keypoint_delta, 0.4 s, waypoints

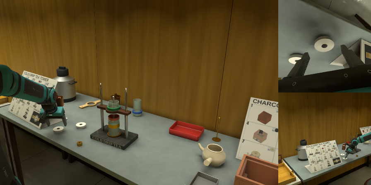R -453 554 1090, -1 90 44, -100 0 -3, 82. Base. Camera 610, 0 32 95, 100 -1 0

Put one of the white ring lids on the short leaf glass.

R500532516500501500500501499
